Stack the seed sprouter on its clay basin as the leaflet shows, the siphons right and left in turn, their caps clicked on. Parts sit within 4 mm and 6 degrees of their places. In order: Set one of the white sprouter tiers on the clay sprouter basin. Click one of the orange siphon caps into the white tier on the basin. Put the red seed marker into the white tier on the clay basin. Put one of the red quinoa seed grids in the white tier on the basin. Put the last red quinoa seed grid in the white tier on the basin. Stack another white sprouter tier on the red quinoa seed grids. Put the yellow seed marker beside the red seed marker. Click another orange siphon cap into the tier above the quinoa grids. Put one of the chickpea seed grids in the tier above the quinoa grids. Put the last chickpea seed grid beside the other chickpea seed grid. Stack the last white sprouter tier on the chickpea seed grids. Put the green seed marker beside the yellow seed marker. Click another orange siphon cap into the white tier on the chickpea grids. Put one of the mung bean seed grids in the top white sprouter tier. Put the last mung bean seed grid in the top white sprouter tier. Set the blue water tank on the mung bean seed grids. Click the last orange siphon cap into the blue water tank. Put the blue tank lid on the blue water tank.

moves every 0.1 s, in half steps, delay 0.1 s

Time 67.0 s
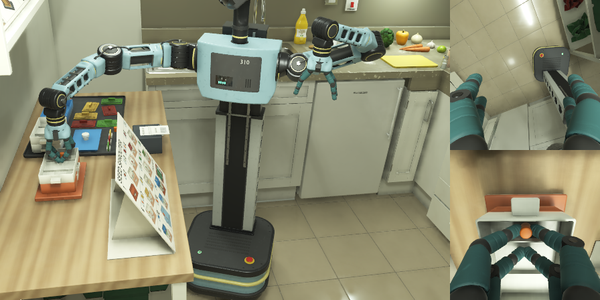C529 R365710605499600500598501518008t519489630i519513630m481504630r481494630e398642672 L586649628500600500404500527112t519566631i519434631m481434631r481566631e641620674

hold
hold
R499508502498500499500
R499502502
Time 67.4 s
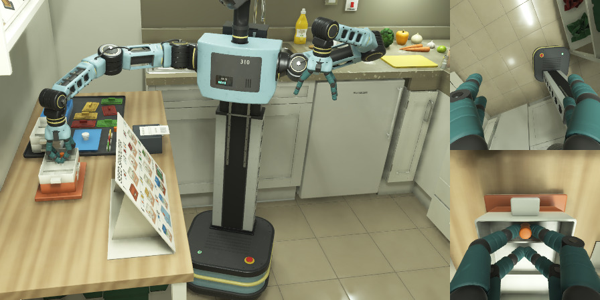C529 R365711605499600500598501518008t519489630i519513630m481504630r481494630e398642672 L586649628500600500404500527112t519566631i519434631m481434631r481566631e641620674

R499498502
R499494502t500517492i500474486m500474483r500526484
R499494502t500506497i500490496m500491495r500509495
Rt500499500i500501500m500501500r500499500
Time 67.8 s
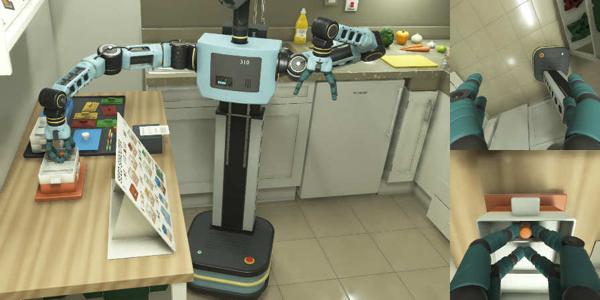C529 R365710605499600500598501518008t519489630i519513630m481504630r481494630e398642673 L586649628500600500404500527112t519566631i519434631m481434631r481566631e641620674

Rt500497500i500503500m500503500r500497500
Rt500495500i500504500m500505500r500495500
Rt500491500i500508500m500513500r500489500
Rt500493500m500513500
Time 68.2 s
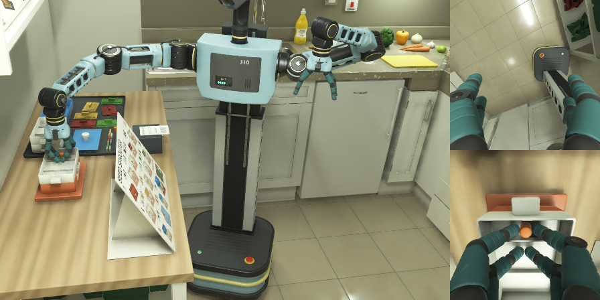C529 R365710605500600500598500518017t519484630i519517630m481508631r481490631e398642673 L586649628500600500404500527112t519566631i519434631m481434631r481566631e641620674

Rt500497500i500502500r500492500
Rt500500501m500505500
hold
hold
hold
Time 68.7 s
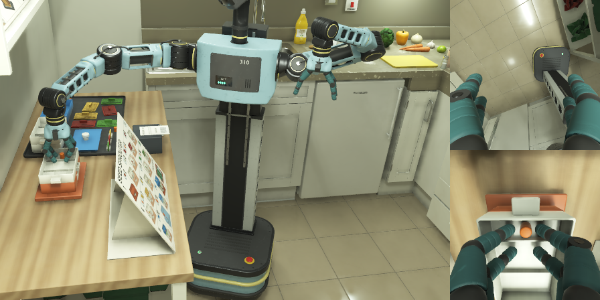C529 R365710605500600500598500518025t519479631i519521631m481520631r481480631e398642673 L586649628500600500404500527112t519566631i519434631m481434631r481566631e641620674

R503478503
R501454503
R502424501
R504408506500502500500t500494500i500506501m500507501r500494501
R510414527500516500500t500493500r500493501
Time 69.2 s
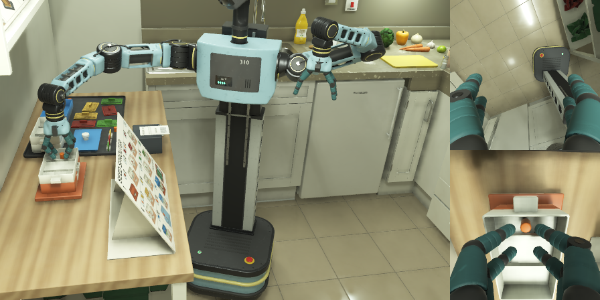C529 R365705605500600499598500518025t519480631i519521631m481520631r481480631e397640674 L586649628500600500404500527112t519566631i519434631m481434631r481566631e641620674

R517436555500534500500m500506500r500494500
R528482597500560500500i500503500
R538524630501582498500
R544560649501594498500
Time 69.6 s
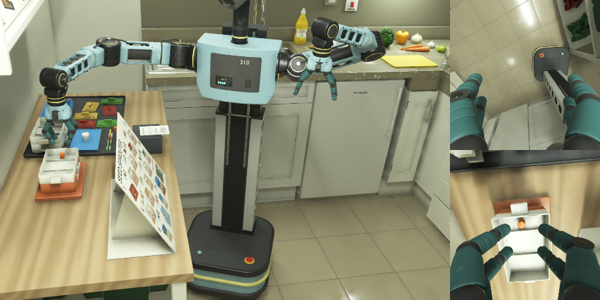C529 R366694611499600499600501504037t519473631i519526631m481526631r481474631e395637683 L586649628500600500404500527112t519566631i519434631m481434631r481566631e641620674

R546576647501594498500
R540574622501578496500
R532560591501558496500
R521538556501536496500
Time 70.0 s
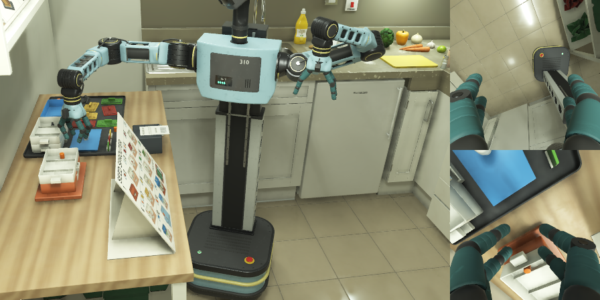C529 R372704632498600499591501458038t519473631i519527631m481527631r481473631e392645707 L585649628500600500404500527112t519566631i519434631m481434631r481566631e641620674

hold
hold
hold
hold
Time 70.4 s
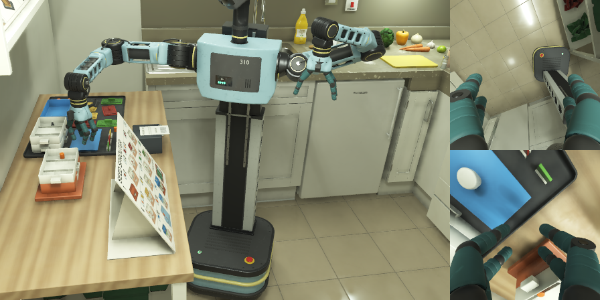C529 R375708639500600500583500444038t519473631i519527631m481527631r481473631e393647713 L586649628500600500404500527112t519566631i519434631m481434631r481566631e641620674

R501500503
hold
hold
R501500503
R499500502
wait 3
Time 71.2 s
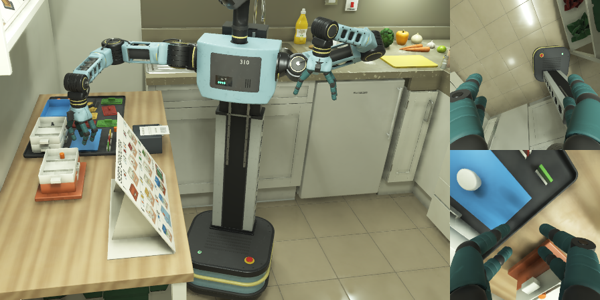C529 R375709639500600500583500444038t519473631i519527631m481527631r481473631e393647713 L586649628500600500404500527112t519566631i519434631m481434631r481566631e641620674

B501500499
B505504493
B514511481
B524519466
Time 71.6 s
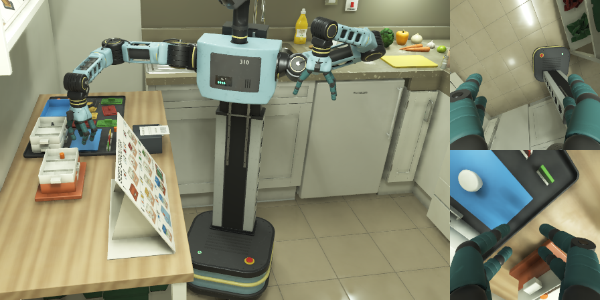C529 R374709640500600500582500443038t519473631i519527631m481527631r481473631e394647713 L585648626500600500404500528112t519566631i519434631m481434631r481566631e641620672

R506498494 B534526453
B543532442
B549536434
B552538429
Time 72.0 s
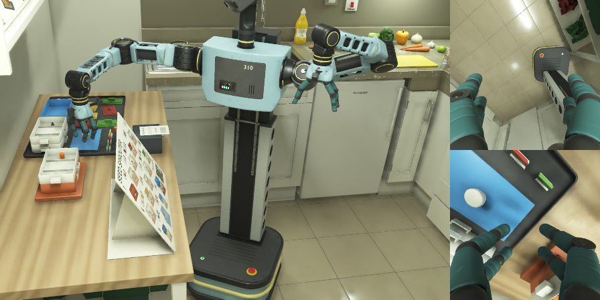C529 R375708645500600500573500432038t519473631i519527631m481527631r481473631e403647714 L581649600500600500409500542112t519566631i519434631m481434631r481566631e643620643

B553539428
B553538429
B549535434
B543531441
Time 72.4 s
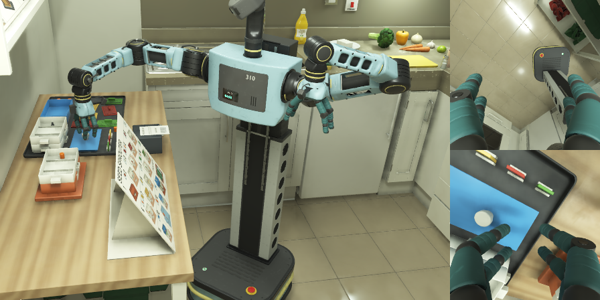C529 R376709651500600500557500418038t519473631i519527631m481527631r481473631e418647714 L569649565500600500420500560112t519566631i519434631m481434631r481566631e637620594

B535527452
B526520464
B516512478
hold
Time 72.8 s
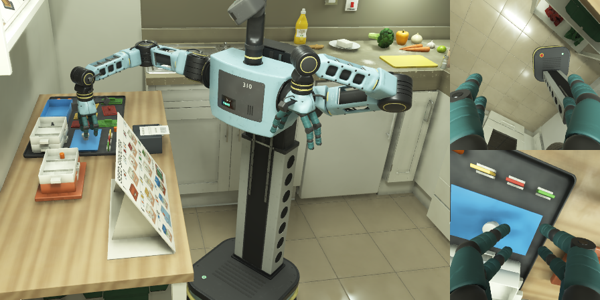C529 R377709655500600500546500411038t519473631i519527631m481527631r481473631e428647712 L557649544500600501428500569112t519566631i519434631m481434631r481566631e628620561

hold
hold
hold
hold
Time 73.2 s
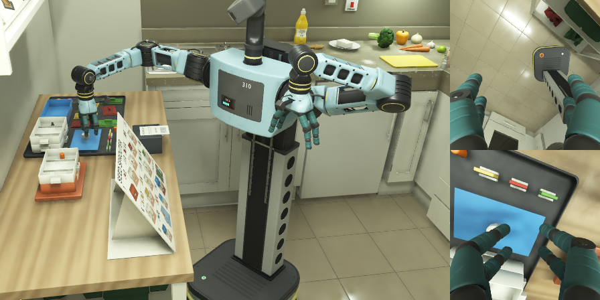C529 R377709656500600500546500411038t519473631i519527631m481527631r481473631e429647712 L556648545500600500429500570112t519566631i519434631m481434631r481566631e626620558

hold
hold
hold
R512502512500508500500
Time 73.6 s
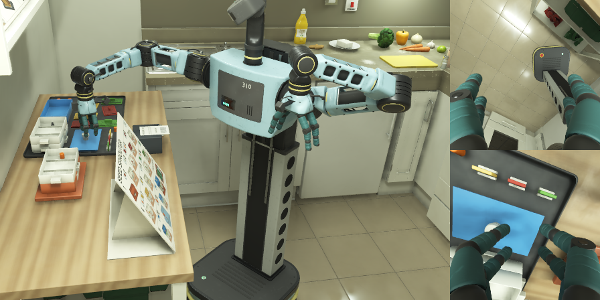C529 R376709655500600500546500411038t519473631i519527631m481527631r481473631e428647711 L556649544500600500428500570112t519566631i519434631m481434631r481566631e626620558

R524506522500518500500
R544514541500536500500
R558518555500548500500
R558518557500548500500
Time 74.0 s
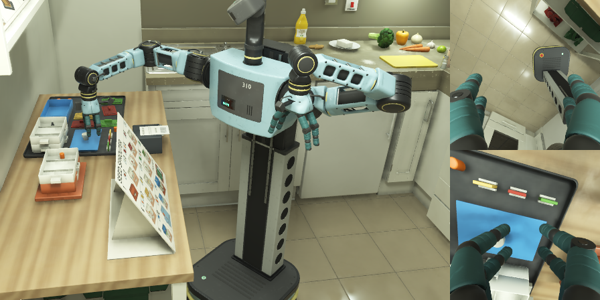C529 R380710659500600500536500407038t519473631i519527631m481527631r481473631e431648714 L556649544500600500428500570112t519566631i519434631m481434631r481566631e626620558

R548514547500540500500
R531508529500526500500
hold
hold
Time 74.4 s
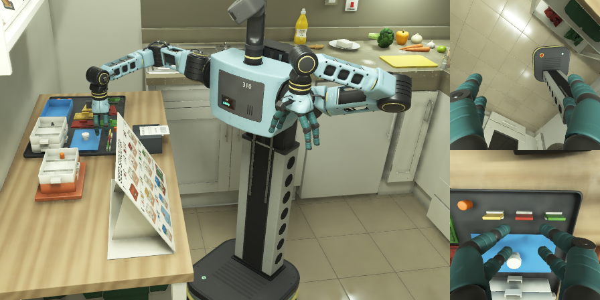C529 R387712666499600500516500401038t519473631i519527631m481527631r481473631e439651721 L556649544500600500428500570112t519566631i519434631m481434631r481566631e626620558

hold
hold
R504512501
R506524501
R508536501e500508498
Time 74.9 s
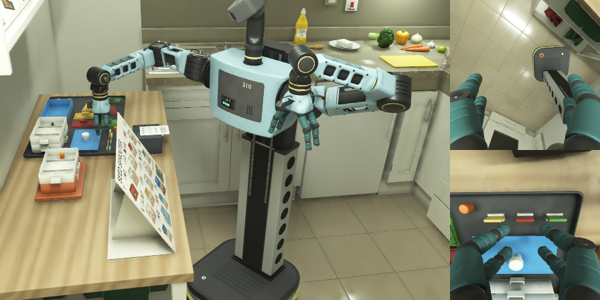C529 R387713666500600500514500401038t519473631i519527631m481527631r481473631e440651722 L556649544500600500428500570112t519566631i519434631m481434631r481566631e626620558

R506538501
R504536501
R502530502
R502520502
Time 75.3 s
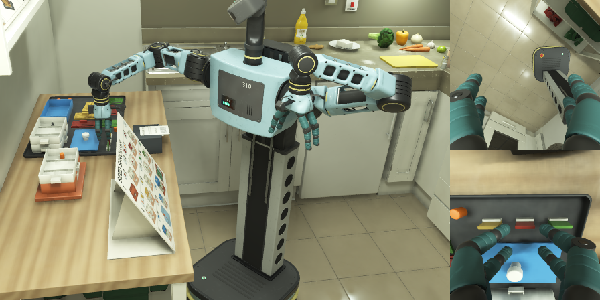C529 R388719667500600500514500401038t519473631i519527631m481527631r481473631e440652722 L556649544500600500428500570112t519566631i519434631m481434631r481566631e626620558

hold
hold
Rt500505500i500495500m500495500r500505500
hold
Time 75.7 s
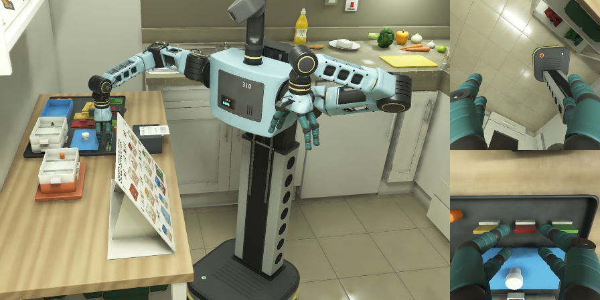C529 R388721667500600500514500401038t519473631i519527631m481527631r481473631e439652722 L556649544500600500428500570112t519566631i519434631m481434631r481566631e626620558

Rt500506500i500495500m500495500
Rt500506500i500495500m500495500r500505500
Rt500501500i500498500m500499500r500501500
Rt500503499i500493498m500495499r500505499
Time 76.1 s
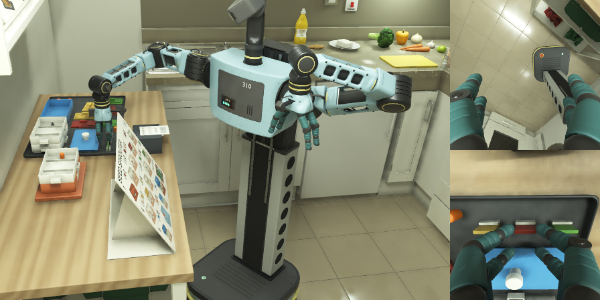C529 R388721667500600500514500401027t519479631i519523631m481521631r481478631e439652722 L556649544500600500428500570112t519566631i519434631m481434631r481566631e626620558

Rt500506497i500488496m500491497r500508497
Ri500489496
Rt500508498i500489497m500493498r500507498
hold
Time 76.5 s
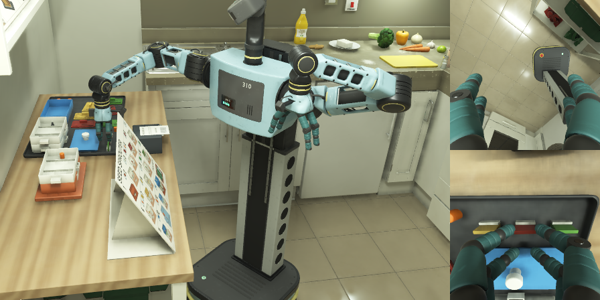C529 R388721667500600500514500401025t519479631i519521631m481514629r481485629e439652722 L556649544500600500428500570112t519566631i519434631m481434631r481566631e626620558

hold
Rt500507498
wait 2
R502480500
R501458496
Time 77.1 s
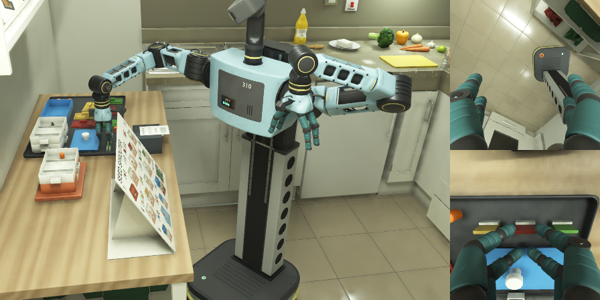C529 R388721667500600500514500401025t519480631i519521631m481511628r481489628e439652722 L556649544500600500428500570112t519566631i519434631m481434631r481566631e626620558

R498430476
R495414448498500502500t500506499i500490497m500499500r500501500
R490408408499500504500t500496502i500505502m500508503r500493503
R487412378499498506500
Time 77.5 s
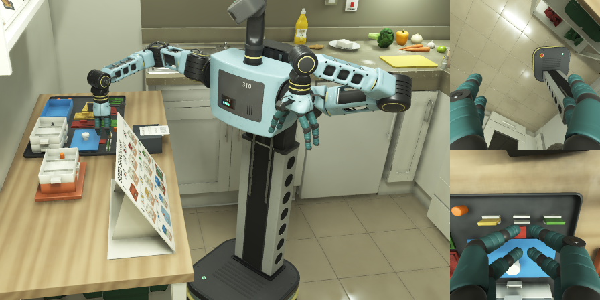C529 R388713664499600500514500401008t519487629i519511628m481510628r481489628e439651721 L556649544500600500428500570112t519566631i519434631m481434631r481566631e626620558

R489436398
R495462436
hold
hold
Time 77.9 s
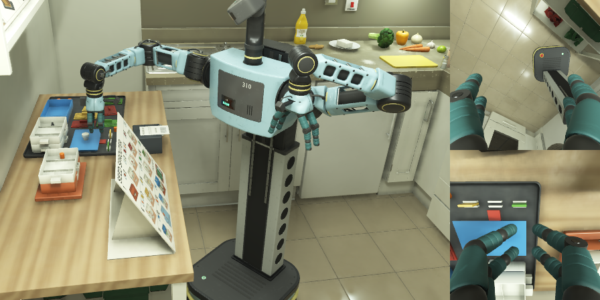C529 R386702648497600500515500401020t519482631i519518631m481518631r481483631e429647713 L556649544500600500428500570112t519566631i519434631m481434631r481566631e626620558

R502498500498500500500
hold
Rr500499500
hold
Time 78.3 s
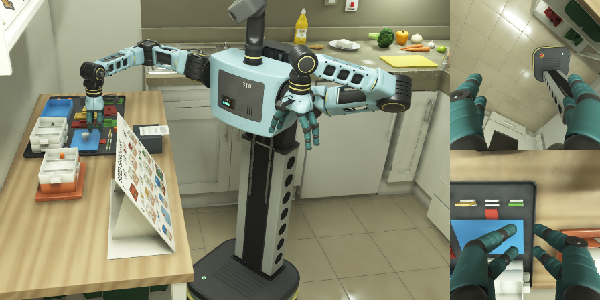C529 R386701647497600499515500401020t519482631i519518631m481518631r481482631e429647712 L556649544500600500428500570112t519566631i519434631m481434631r481566631e626620558

R502498502t500496501i500504501m500504501r500495501
Rt500485503i500516504m500516504r500483504
Rt500468503i500534503m500534503r500469503
Rt500466501i500536501m500536501r500465501
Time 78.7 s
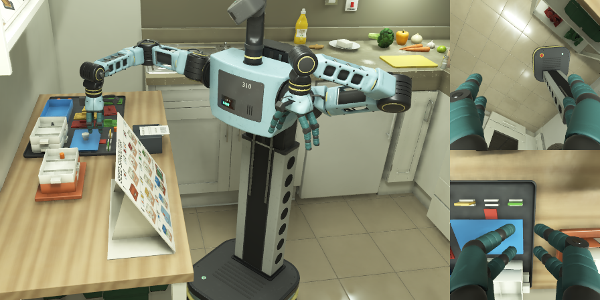C529 R386701647497600499515500401030t519476633i519523632m481523632r481477632e429647712 L556649544500600500428500570112t519566631i519434631m481434631r481566631e626620558

Rt500468497i500533497m500533497r500467497
Ri500521496
Ri500511497m500511497r500488497
hold
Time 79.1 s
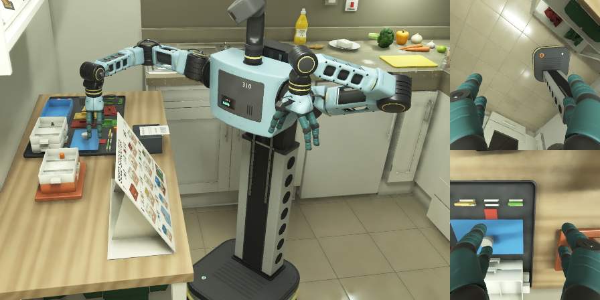C529 R386701647497600499515500401108t519437632i519561633m481561633r481439633e429647712 L556649544500600500428500570112t519566631i519434631m481434631r481566631e626620558

Rt500501499i500499499m500500499r500500499
R500508510501500504500t500512499i500489499m500489499r500511499
R496520525500500510500
R489544555497500521500t500511500i500489500m500489500r500511500
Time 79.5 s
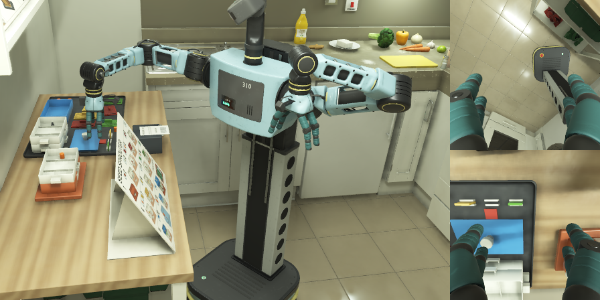C529 R386702647496600499515500401107t519438631i519562631m481562632r481438631e429647712 L556649544500600500428500570112t519566631i519434631m481434631r481566631e626620558

R482570584496500533500t500512500i500489500m500489500r500512500
R481586601495500539500t500512495i500488497m500488498r500512497
R481590601495500541500t500511490i500489492m500489493r500512492e588520566
R487582577496500533500t500517482i500486485m500487486r500515485e567514545
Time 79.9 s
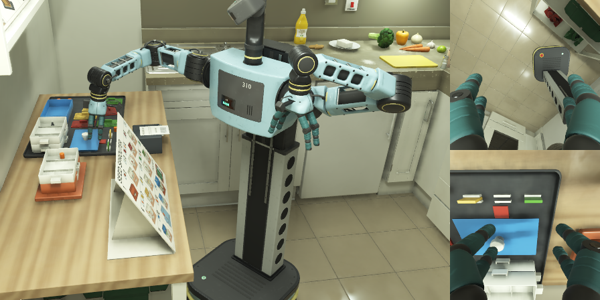C529 R383711657483598497515500401076t519455630i519548631m481548631r481453631e437649720 L556649544500600500428500570112t519566631i519434631m481434631r481566631e626620558

R494572546t500514485i500484484m500484483r500515484e539508526
R497552521t500510490i500487487m500487486r500512487e516506509
R499530508i500494494m500494493r500505494
Ri500497496m500497496r500503496
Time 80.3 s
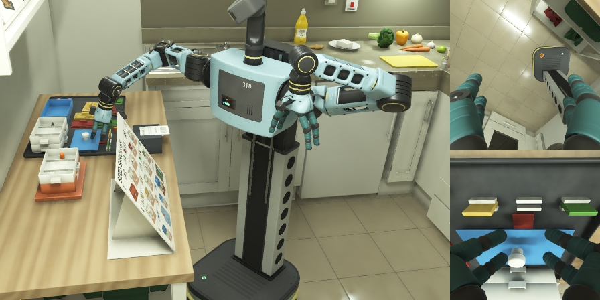C529 R380723667469595495515500401041t519472612i519530615m481530615r481470615e445651726 L556649544500600500428500570112t519566631i519434631m481434631r481566631e626620558

Rt500501499i500498499m500498499r500502499
Ri500500499m500499499r500500499
Rt500501499i500498499m500498499r500502499
Rt500499500i500500499m500500499r500500499
Rt500499500m500500499
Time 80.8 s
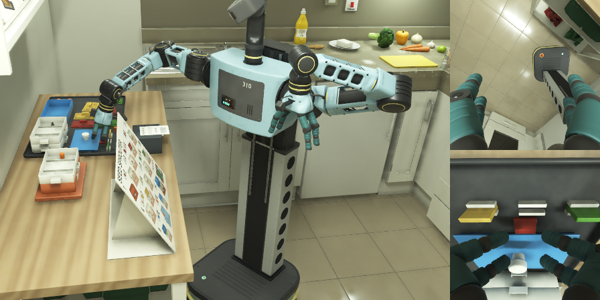C529 R380724667469595496515500401036t519474610i519527611m481527611r481473611e445652726 L556649544500600500428500570112t519566631i519434631m481434631r481566631e626620558

hold
hold
R502498500
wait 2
R500506500
R500512500500502500500
R500518500
R500520500
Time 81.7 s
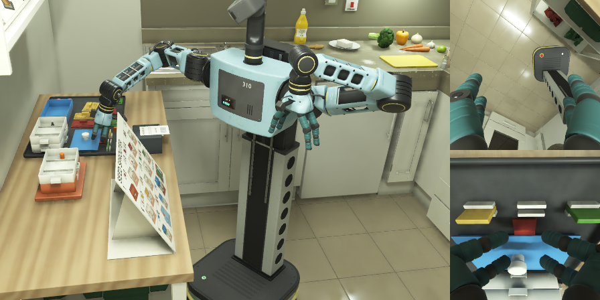C529 R380725667469595496514500401036t519474610i519527611m481527611r481473611e445651725 L556649544500600500428500570112t519566631i519434631m481434631r481566631e626620558

hold
hold
R502502500
hold
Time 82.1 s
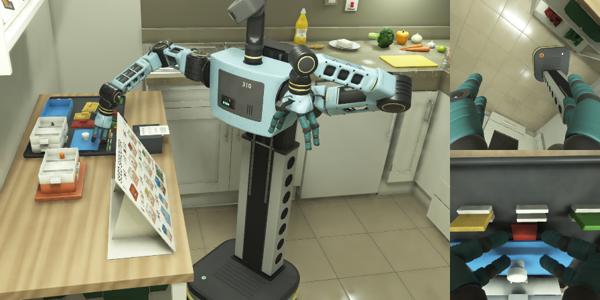C529 R380728667469595496514500401036t519474610i519527611m481527611r481473611e444651725 L556649544500600500428500570112t519566631i519434631m481434631r481566631e626620558

hold
R502500502
R502502502
R502504502
R502504502
hold
